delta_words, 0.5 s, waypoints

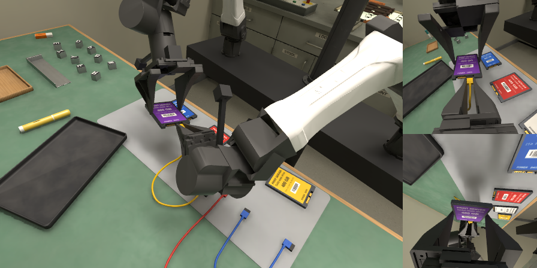R -48 365 456, 23 72 -66, 86 16 49, 69. L -4 363 393, -50 43 75, 86 16 48, 13. Camera 477, 7 69 72, 100 -10 0

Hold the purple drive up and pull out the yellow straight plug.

R down 1 away 1 tipaway 0 close 10 L down 1 away 1 close 10
